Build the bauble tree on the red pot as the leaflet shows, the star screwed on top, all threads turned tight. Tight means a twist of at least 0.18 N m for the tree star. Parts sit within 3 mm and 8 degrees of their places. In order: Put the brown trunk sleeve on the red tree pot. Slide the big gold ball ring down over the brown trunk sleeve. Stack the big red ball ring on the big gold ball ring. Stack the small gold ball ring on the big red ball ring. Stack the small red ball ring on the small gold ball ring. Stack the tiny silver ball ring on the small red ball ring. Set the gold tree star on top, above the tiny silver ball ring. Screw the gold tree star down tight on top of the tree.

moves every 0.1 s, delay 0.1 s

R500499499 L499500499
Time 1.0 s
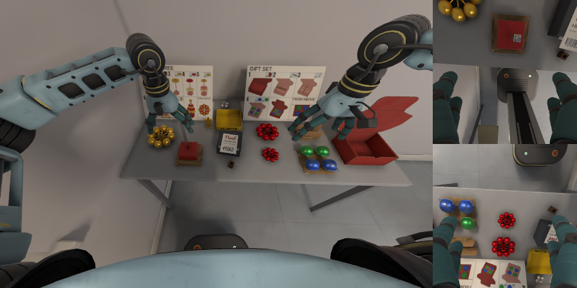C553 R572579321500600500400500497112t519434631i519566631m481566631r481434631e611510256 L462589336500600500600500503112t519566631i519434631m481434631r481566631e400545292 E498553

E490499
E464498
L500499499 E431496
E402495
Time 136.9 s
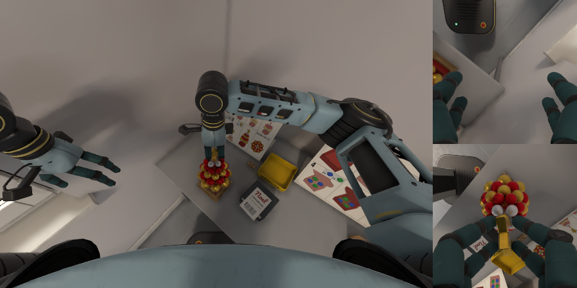C554 R498601317500600500506500600017t519483631i519517631m481516631r481484631e572559305 L417589289501600500400501497103t519560631i519440631m481441631r481559631e373549229 E500554

R501486499500490500500t499502499
R501487499500471500500
R501491499500452500500
R502495499500436500500t500499501e502494500
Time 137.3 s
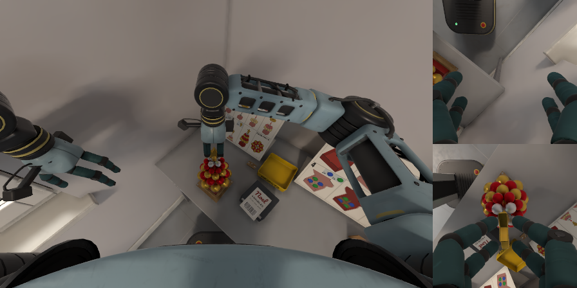C554 R498597317500600500487500599016t518485630i519517631m481517631r481484631e572557305 L417589289501600500400501497103t519560631i519440631m481441631r481559631e373549229 E500554

R502497499500425500500e502495500
R502499499500420500500
R501499499500418500500
R501499499500418500500
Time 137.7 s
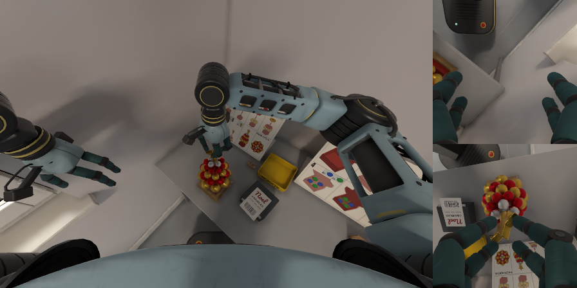C554 R498597317500600500419500559017t518483631i519517631m481517631r481484631e572556305 L417589289501600500400501497103t519560631i519440631m481441631r481559631e373549229 E500554

R500499499500417500500e501497500
R501500499500417500500
R501500499500417500500
R501500499500417500500
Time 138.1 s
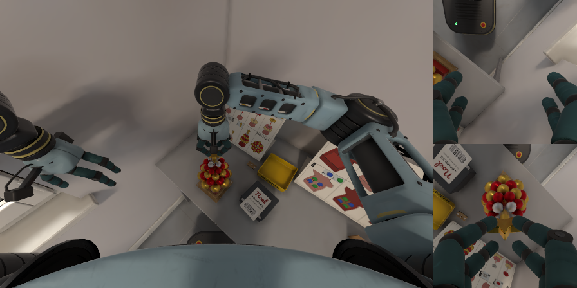C554 R498597317500600500403500476017t518483631i519517631m481517631r481484631e573556305 L417590289501600499400501497103t519560631i519440631m481441631r481559631e373549229 E500554

R501500499500417500500
R501499499500417500500
R501499499501417500500e501497500
R501499499501421500500
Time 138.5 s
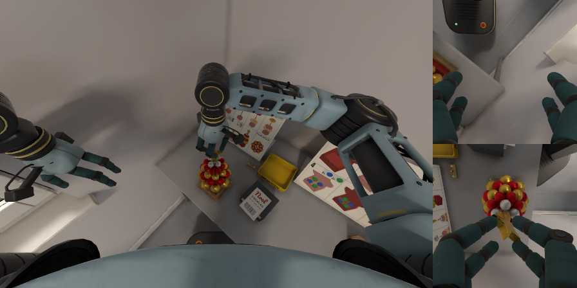C554 R498597317500600500467500406017t518483631i519517631m481517631r481484631e573556305 L417590289501600500400501497103t519560631i519440631m481441631r481559631e373549229 E500554

R501500498501442500500
R501500498500466500500
R501500499500485500500
hold
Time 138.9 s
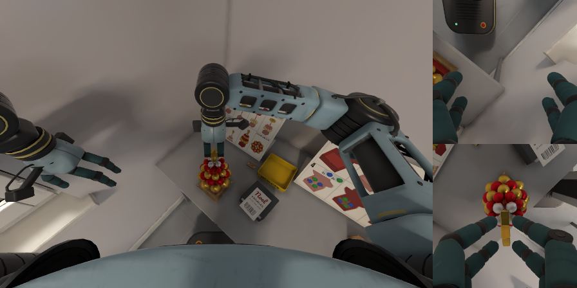C554 R498597317500600500505500400017t518483631i519517631m481517631r481484631e573555305 L417590289501600500400501497103t519560631i519440631m481441631r481559631e373549229 E500554

hold
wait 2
R501505498
R501510498
R502513499500501500500
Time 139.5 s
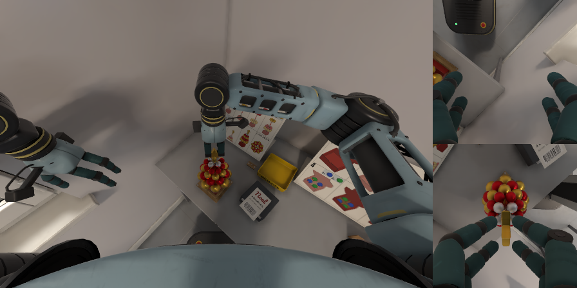C554 R498598317500600500507500400017t518483631i519517631m481517631r481484631e573556305 L417590289501600500400501497103t519560631i519440631m481441631r481559631e373549229 E500554

R502512499500506500500
R501508499500526500500
R501504499500548500500
R501501499500566500500e500502500
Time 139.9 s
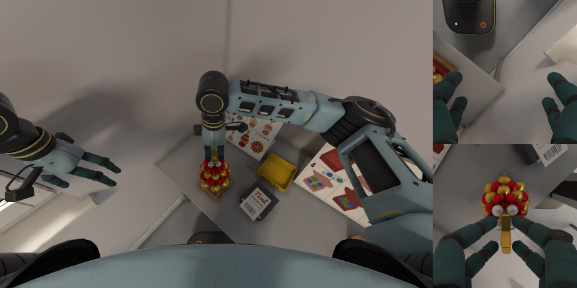C554 R498602317500600500494500400017t518483631i519517631m481517631r481484631e573558305 L417590289501600500400501497103t519560631i519440631m481441631r481559631e373549229 E500554

R501500499500575500500m500499500
R501500499500579500500
R501500499500580500500
R501500499500580500500t501500499m500498499e499502500
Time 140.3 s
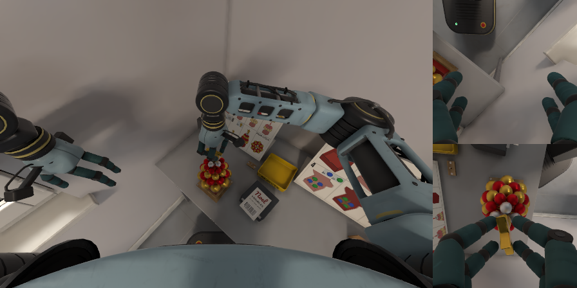C554 R498601317500600500426500433017t518483632i519517631m481518632r481484631e573558305 L417589289501600500400501497103t519560631i519440631m481441631r481559631e373549229 E500554

R501500499500580500500
R501500499500580500500m500497499
R501500499500581500500
R501500499500581500500t500501500
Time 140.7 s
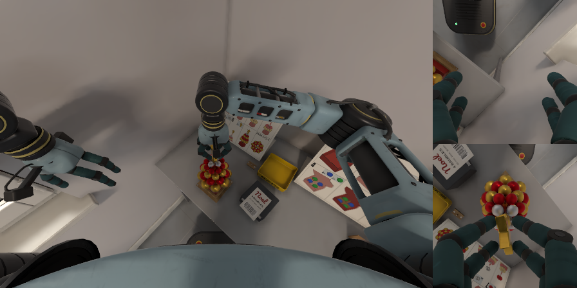C554 R498602317500600500401500511018t519482631i519517631m481517631r481484631e572559305 L417589289501600500400501497103t519560631i519440631m481441631r481559631e373549229 E500554

R501500499500581500500e499502500
R501500499501580500500
R501499499501580500500
R501499499501580501500t499502500e503495500
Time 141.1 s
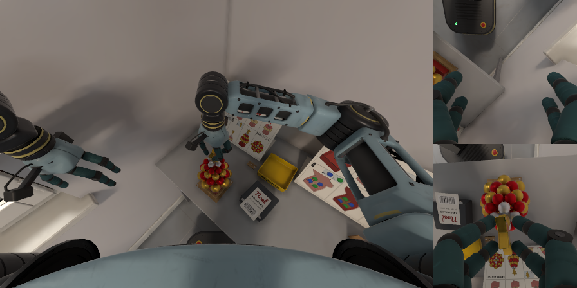C554 R498602317501600500443500582018t519482631i519517631m481516631r481484631e572560305 L417589289501600500400501497103t519560631i519440631m481441631r481559631e373549229 E500554

R501499499500575501500e501491501
R501494499500549501500
R501489499500518500500m500501500
R501486499500490500500
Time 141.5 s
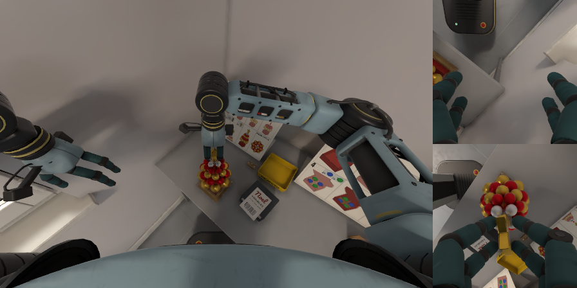C554 R498600317500600500510500600018t518483631i519517631m481516631r481484631e573557305 L417589289501600500400501497103t519560631i519440631m481441631r481559631e373549229 E500554

R501487499500471500500
R502491499500452500500
R502495499500437500500t500499500
R501498499500425500500
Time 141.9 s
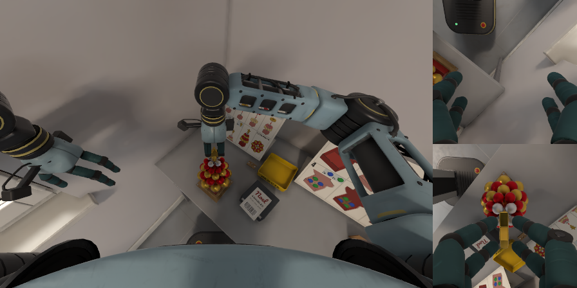C554 R498597317500600500479500598016t518484631i519517631m481517631r481484631e573555305 L417589289501600499400501497103t519560631i519440631m481441631r481559631e373549229 E500554

R501499499500420500500e501495500
R501499499500418500500
R501499499500418500500
R501500499500417500500
